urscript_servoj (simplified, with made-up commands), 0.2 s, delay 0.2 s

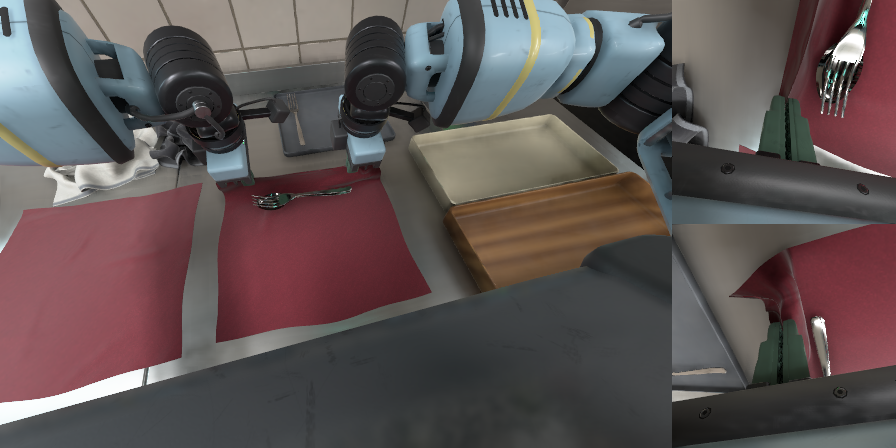R joints 127 35 -96 108 81 -82 -14, 529 -136 49, 26 0 -97, -97 4 -26, 2. L joints 131 23 -102 100 -94 78 -14, 541 64 53, 26 -1 -97, -97 3 -26, 2. Torso joints 380. Base. Head -14 57. Camera 191 -17 389, 52 -13 -84, -25 -97 0
right: servoj([2.2094, 0.6126, -1.6781, 1.8921, 1.4124, -1.4357, -0.2378])
right: rq_move(251)
left: servoj([2.2930, 0.3961, -1.7728, 1.7414, -1.6470, 1.3548, -0.2486])
left: rq_move(251)
set_torso([0.380])
set_base([0.000, 0.000, 0.0000])
set_head([-0.2480, 0.9993])

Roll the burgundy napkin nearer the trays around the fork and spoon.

right: servoj([2.1939, 0.5163, -1.6644, 1.7701, 1.4119, -1.4261, -0.2855])
left: servoj([2.2851, 0.4522, -1.7746, 1.7028, -1.6473, 1.3495, -0.3307])
set_base([-0.020, -0.018, -0.0158])
